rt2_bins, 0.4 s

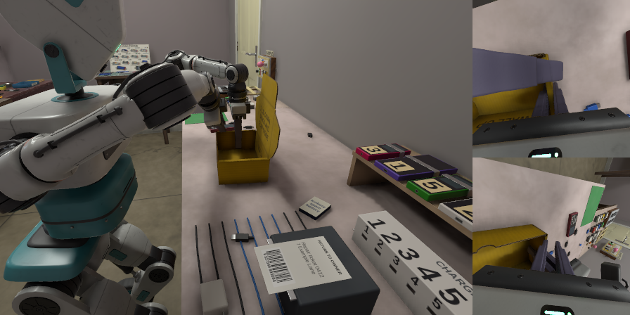R 433 216 100, 22 67 -70, 0 72 69, 19. L 492 214 26, 0 0 -100, 1 100 0, 11. Camera 405 -637 405, 8 89 -46, 100 -10 -1

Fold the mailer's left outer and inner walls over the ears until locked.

0 128 128 127 128 128 128 212 129 128 128 127 129 128 237
